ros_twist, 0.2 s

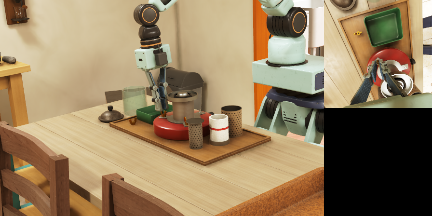R 561 -62 92, -5 9 -99, -100 2 5, 11. Base. Camera 1494 1187 547, -57 -77 -29, -79 61 -7

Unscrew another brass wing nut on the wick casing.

twist: {linear: {x: -0.003, y: 0.007, z: -0.037}, angular: {x: 0.00, y: 0.00, z: 0.00}}
gripper: {position: 0.011}
cmd_vel: {linear: {x: 0.000, y: 0.000}, angular: {z: 0.00}}
